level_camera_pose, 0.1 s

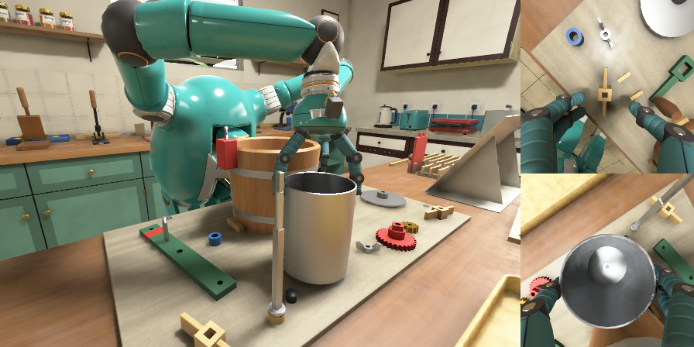R 97 133 385, 0 98 -21, -100 -2 -9, 115, tips 0 -65 146, 12 66 147, -12 67 147. L 211 204 812, 0 100 -1, -8 -1 -100, 60, tips 0 39 145, 12 -38 146, -12 -38 147. Base. Camera 296, 0 28 96, 100 0 0
R524533346500598479400498491115t500500500i500500500m500500500 L553551453500600499492499400060t500500500i500500500m500500500 B500500500

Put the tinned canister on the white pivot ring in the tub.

R524533346500598479400498491097t500522502i500480502m500480502 Lm500499500
